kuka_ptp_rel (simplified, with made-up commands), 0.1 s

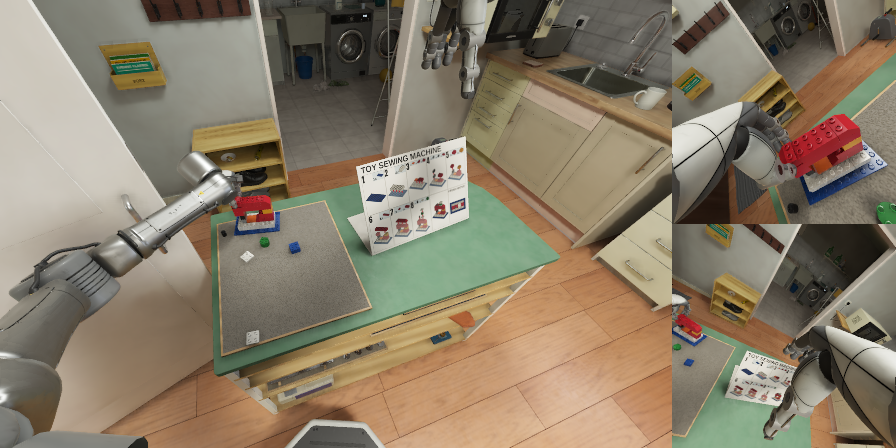R joints 89 59 -39 100 -103 101 -133, 584 -144 590, 0 0 -100, 99 16 0, 104, tips 9 -10 133, 25 112 135, 6 113 135, -11 113 131. L joints 40 44 -41 79 32 -61 49, 773 369 131, 1 -2 -100, -98 -19 0, 26, tips 15 -29 134, 26 -71 136, 7 -71 135, -11 -47 60. Torso joints 888. Base. Camera 136 4 735, 67 3 -74, 4 -100 0

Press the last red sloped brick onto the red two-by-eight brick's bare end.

L: PTP_REL {A1 -0.12, A2 0.10, A3 0.06, A4 -0.04, A5 0.07, A6 0.16, A7 -0.12}
L: GRIP(11.0)
